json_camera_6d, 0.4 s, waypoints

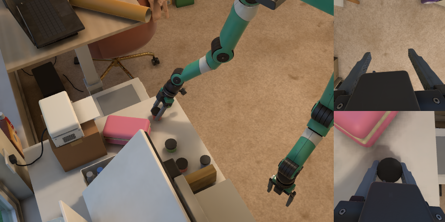R -55 15 1857, -44 67 60, -34 -74 58, 43. L 458 351 1627, 7 59 80, -71 -54 46, 80. Base. Camera 2224, -8 -59 -80
{"right": {"position": [-0.055, 0.015, 1.857], "rotation": [-0.830, -0.046, -0.556, -0.345, -0.741, 0.576], "gripper": 0.043}, "left": {"position": [0.458, 0.351, 1.627], "rotation": [-0.705, 0.600, -0.380, -0.706, -0.538, 0.461], "gripper": 0.080}, "base": [0.000, 0.000, 0.000]}

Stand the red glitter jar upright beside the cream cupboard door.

{"right": {"position": [-0.054, 0.019, 1.863], "rotation": [-0.831, -0.044, -0.554, -0.344, -0.742, 0.575], "gripper": 0.034}, "left": {"position": [0.458, 0.351, 1.627], "rotation": [-0.704, 0.600, -0.379, -0.706, -0.537, 0.462], "gripper": 0.080}, "base": [0.000, 0.000, 0.000]}
